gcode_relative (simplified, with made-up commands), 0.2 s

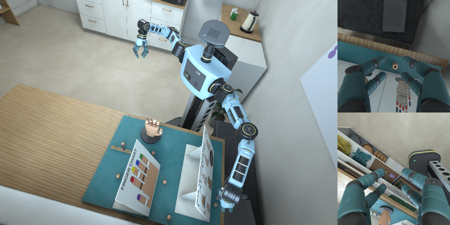R 284 -440 228, 17 13 -98, -98 15 -15, 31, tips 19 -24 131, 19 24 131, -19 23 131, -19 -24 131. L 368 689 98, -21 12 -97, 53 85 -1, 32, tips 19 24 130, 19 -24 131, -19 -24 131, -19 24 131. Base. Camera 831 595 1051, -43 -44 -79, -83 54 15

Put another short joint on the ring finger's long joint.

T1 G91 G1 X0.0 Y0.0 Z0.0 A0.0 B0.0 C0.0 S31.7
T2 G91 G1 X0.7 Y1.5 Z-4.2 A0.1 B0.0 C0.3 S32.4
